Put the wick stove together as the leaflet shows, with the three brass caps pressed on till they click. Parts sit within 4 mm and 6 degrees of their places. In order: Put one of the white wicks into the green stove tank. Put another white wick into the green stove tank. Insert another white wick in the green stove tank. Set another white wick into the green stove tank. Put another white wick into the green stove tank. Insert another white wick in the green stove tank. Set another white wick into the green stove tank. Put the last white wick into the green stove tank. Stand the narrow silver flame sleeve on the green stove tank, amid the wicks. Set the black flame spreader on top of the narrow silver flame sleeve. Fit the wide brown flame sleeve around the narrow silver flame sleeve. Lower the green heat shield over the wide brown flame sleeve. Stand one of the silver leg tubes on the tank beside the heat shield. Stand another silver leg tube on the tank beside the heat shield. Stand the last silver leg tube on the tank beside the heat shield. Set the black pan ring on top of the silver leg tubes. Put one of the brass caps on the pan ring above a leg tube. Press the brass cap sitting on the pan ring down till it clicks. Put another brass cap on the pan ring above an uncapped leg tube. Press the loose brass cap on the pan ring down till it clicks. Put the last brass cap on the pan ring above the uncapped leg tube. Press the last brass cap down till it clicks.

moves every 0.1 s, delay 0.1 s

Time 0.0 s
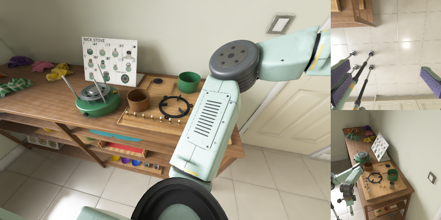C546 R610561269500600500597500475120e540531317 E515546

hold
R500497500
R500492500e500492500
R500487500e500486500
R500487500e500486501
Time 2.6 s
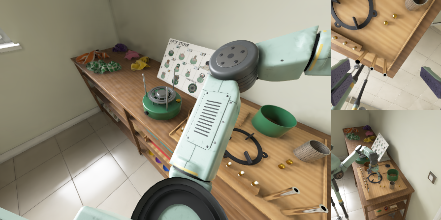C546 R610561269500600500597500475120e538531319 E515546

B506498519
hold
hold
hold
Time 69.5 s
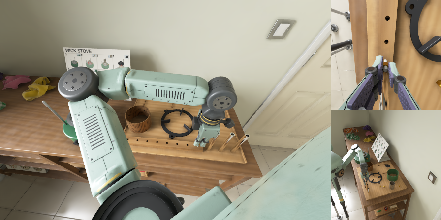C546 R534601311500600501505499600010e444546317 E472546

R491456504500499500500
R476460510499496500500
R461468517499493501500
R450480523500491501500
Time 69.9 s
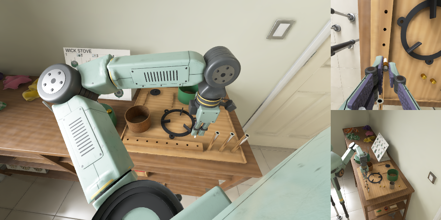C546 R525586316501600500500500600010e436543309 E472546

R443488525500491501500
R440493526500491501500e461506457
R442494526500491501500e468502458
R441493526500490501500e474495456
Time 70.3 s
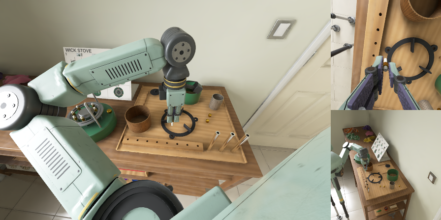C546 R499582327501600500486500599010e419546292 E472546

R442494526500491501500e480494460
R442494526501491501500e484501469
R443494526501491501500e489498473
R441494525500491501500e493491473
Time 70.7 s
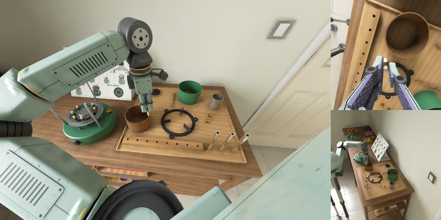C546 R474579338501600500472500596010e412545277 E472546

R440494523500491501500e494495478
R438495518501490501500
R437497512501490501500
R436498503500490501500e495495473
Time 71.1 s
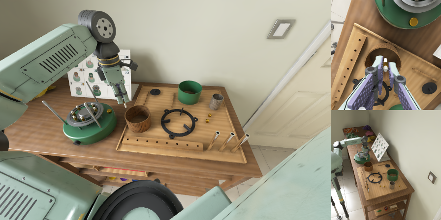C546 R444576345501600500457501590010e409545268 E472546

R436499495500490501500e497490468
R438500488501491501500e495497469
R444504486501493501500
R457511488500494501500
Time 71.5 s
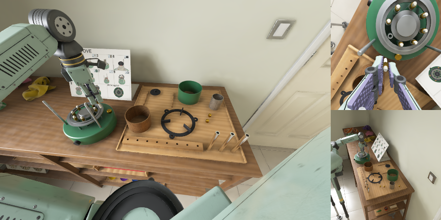C546 R420577340500600501447500585010e407545255 E472546

R476517493499495500500
R490518498
R497516499
R500509500
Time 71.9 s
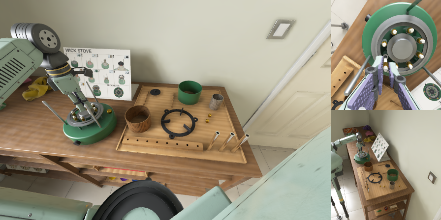C546 R414584338501600500444501583010e406548252 E472546

hold
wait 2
R500501500
R500502500
R500504500
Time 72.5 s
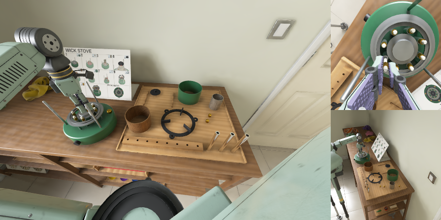C546 R414585339500600500444500583010e406549252 E472546

R500505500
R500506500
R500505500
R500505500
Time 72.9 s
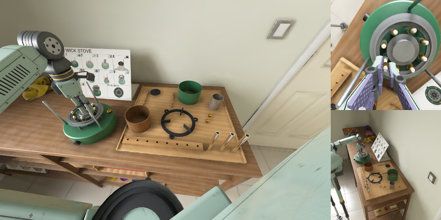C546 R414587339501600500444500583010e405550252 E472546

R500505500
R500506500
R500506500
R500505500
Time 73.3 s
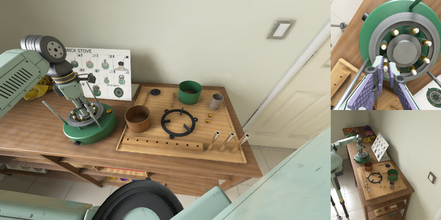C546 R414590338500600500444500583010e405551251 E472546

R500505500
R500506500
R500506500
R500504500
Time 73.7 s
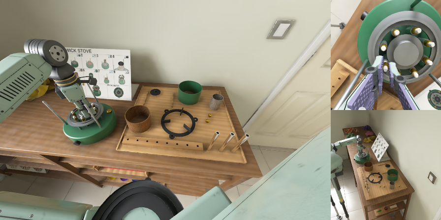C546 R414592339500600500444500583010e404553251 E472546

hold
hold
R500500500500500500510
R500500500500500500508
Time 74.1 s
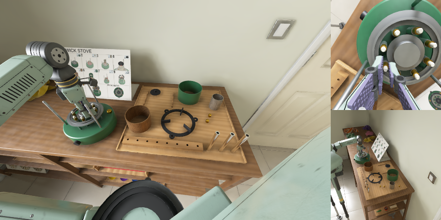C546 R414593339500600500444500583010e404553251 E472546

hold
hold
hold
R501493500
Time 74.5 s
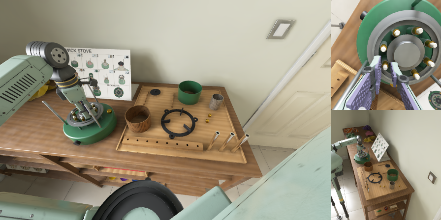C546 R414593339500600500444500583018e404553251 E472546

R502481501
R512475509500501500500
R528475521500504501500
R540483530500506501500
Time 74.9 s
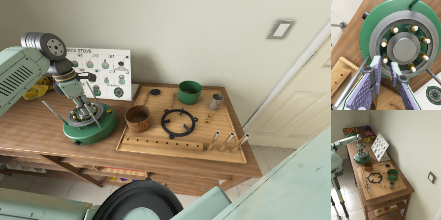C546 R420583343500600500446500584018e407547258 E472546

R546493534500506500500
R550499535500507499500
R552501532500507500500
R554502528501507500500
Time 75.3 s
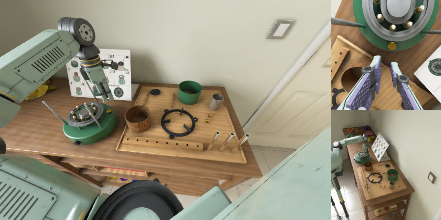C546 R442582358500600499455501589018e413544276 E472546

R557503524501507500500
R558504518501507500500
R561504514501507500500
R560505510500507499500
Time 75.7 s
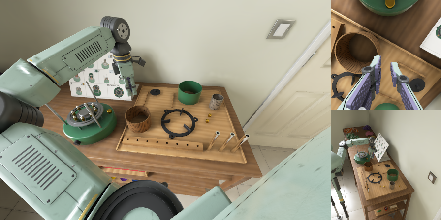C546 R464583366499600500464500593018e421542292 E472546

R561506507500507499540
R561506506500507500540
R561505506501507500540
R561505506501507499540
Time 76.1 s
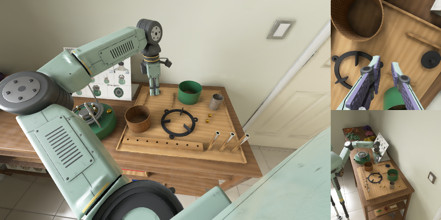C546 R491586370499600500474500597028e433541306 E472546

R560506506500507499540
R561506506500507499539
R562506506500507500500
R561505506501506500500
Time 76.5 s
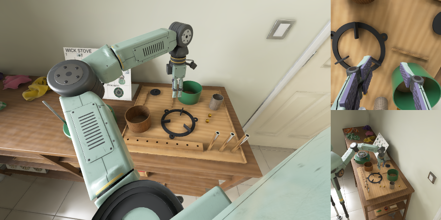C546 R522588373499600499485500599068e451542319 E472546

R562505506501506499500
R562505506501507499500
R561506506500507500500
R560506506500507500500
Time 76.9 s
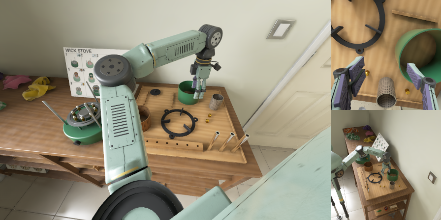C546 R545590375499600500494500600080e473543329 E472546

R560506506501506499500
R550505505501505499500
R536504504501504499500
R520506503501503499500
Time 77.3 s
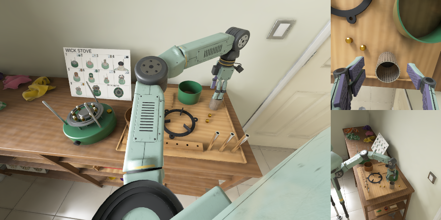C546 R569593378499600499503501600080e495546332 E472546

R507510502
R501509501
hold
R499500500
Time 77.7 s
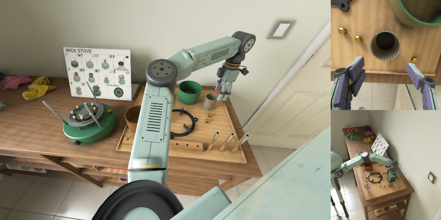C546 R573596378500600500505500600080e496548332 E472546

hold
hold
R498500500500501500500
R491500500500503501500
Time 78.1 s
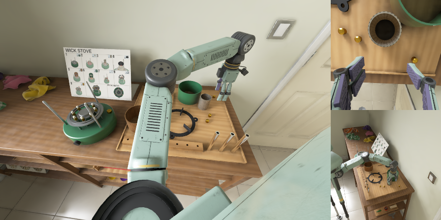C546 R572596378500600500505500600080e495548332 E472546

R481500501500506500500
R470500501500509500500
R464500501500510500500
R470499500500508500500
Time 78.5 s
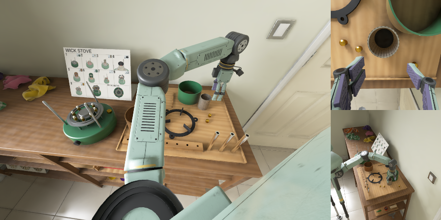C546 R561596378500600501517499599080e484548332 E472546

R482499500499506500500
R492500500
hold
hold
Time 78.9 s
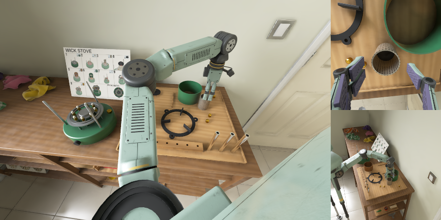C546 R555596378500600500522500597080e479548331 E472546

hold
R501512500
R501524500
R500525501
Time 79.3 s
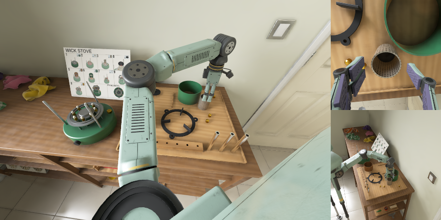C546 R556601378500600500522500597080e479550332 E472546

R499518501500500500475
R500510500
hold
hold
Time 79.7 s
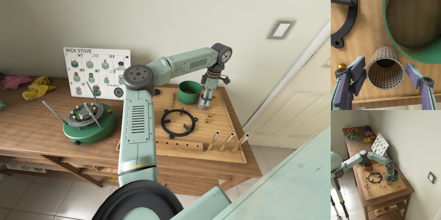C546 R556606379500600500522500597070e478552333 E472546

hold
hold
hold
R500499500500500500491
R500498500
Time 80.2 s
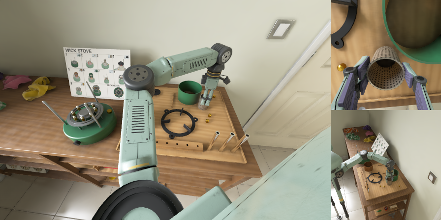C546 R556606379500600500522500597061e478552332 E472546

R499490499
R495480496
R481472486500499500500
R467469475500498500500
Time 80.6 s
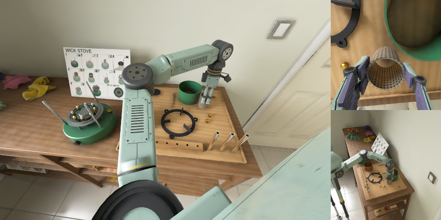C546 R554600377500600500522500598061e474548330 E472546

R458471469500498500500
R454475467500498501500
R452478468499497501500
R450479471498497500500
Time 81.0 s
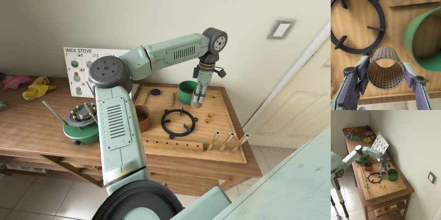C546 R535588363500600502519498598061e453541320 E472546

R447482475498498500500
R444485479499498501500
R442488485499497501500
R439490489
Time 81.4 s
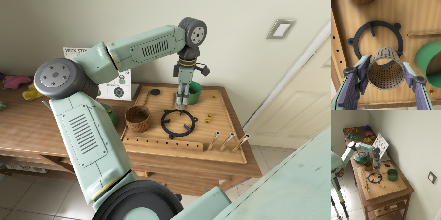C546 R509580353500600501514499599061e434539306 E472546

R438493493499498500500
R438494495500497500500
R439495496500497501500
R439495496499498501500
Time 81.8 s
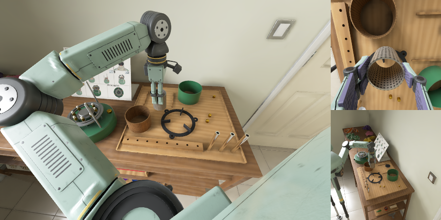C546 R485577350501600501511499599061e419543290 E472546

R438495496499498501500e480499461
R438495496500497501500e484494459
R438494496e486499465
R439494496500498500500e489502471
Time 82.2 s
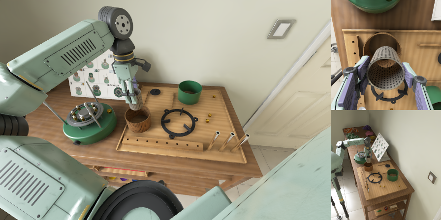C546 R455575348500600501508499600061e412544274 E472546

R439495496500497500500e494493469
R439495496500497501500e496493473
R440494496500498501500e496499483
R440495496500498501500
